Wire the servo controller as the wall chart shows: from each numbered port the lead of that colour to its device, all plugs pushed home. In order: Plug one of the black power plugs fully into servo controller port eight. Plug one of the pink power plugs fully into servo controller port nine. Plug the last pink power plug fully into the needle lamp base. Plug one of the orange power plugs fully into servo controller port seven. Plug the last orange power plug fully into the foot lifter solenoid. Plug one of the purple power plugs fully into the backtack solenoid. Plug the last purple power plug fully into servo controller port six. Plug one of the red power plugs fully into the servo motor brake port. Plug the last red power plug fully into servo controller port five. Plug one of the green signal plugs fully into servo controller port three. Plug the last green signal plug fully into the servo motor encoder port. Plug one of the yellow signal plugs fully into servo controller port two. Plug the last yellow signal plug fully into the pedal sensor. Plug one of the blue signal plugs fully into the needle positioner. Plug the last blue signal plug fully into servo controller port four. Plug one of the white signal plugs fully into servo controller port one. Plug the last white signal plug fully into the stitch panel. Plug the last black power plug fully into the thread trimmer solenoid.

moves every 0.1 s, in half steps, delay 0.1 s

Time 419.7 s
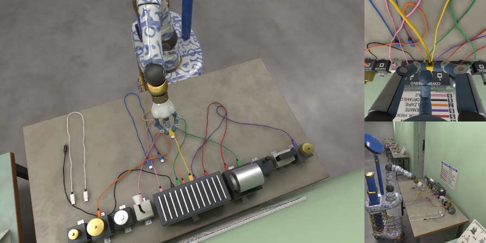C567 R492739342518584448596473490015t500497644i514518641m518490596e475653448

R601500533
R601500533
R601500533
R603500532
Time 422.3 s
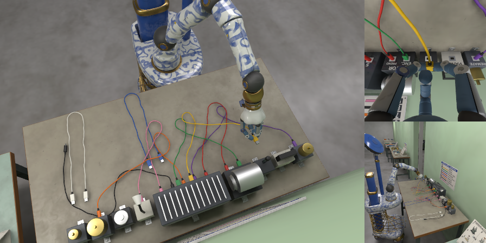C567 R578745340518584448595472488015t500496644i514518641m518490596e533668441

R507540481498506500500
R510558475498506502500e547540486
R510560473498504500500e547544482
R512550471498504500500e534538477
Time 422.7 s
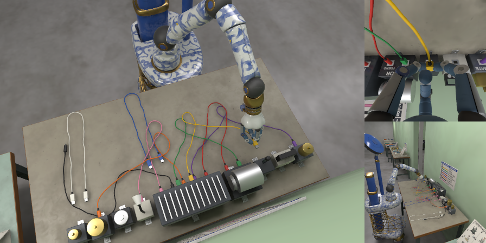C567 R579752336515584447595473485015t500496644i514518641m518490596e538673439

R510536467e526534474
R510520471e520528478
R508510477e515522485
R505502486
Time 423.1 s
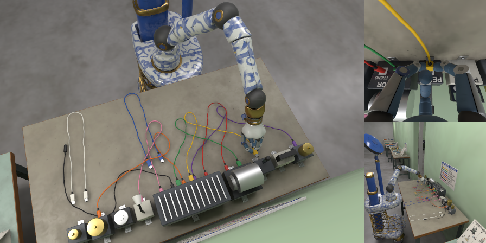C567 R582760330514583447595473483015t500496644i514518641m518490596e545681434

R503500490
hold
hold
hold
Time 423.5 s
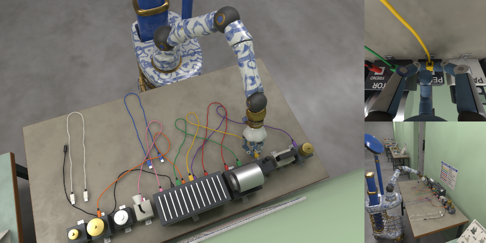C567 R583761327514583446595473483015t500496644i514518641m518490596e546683432

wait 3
R502498498
R502500496
R501500492
R503500492
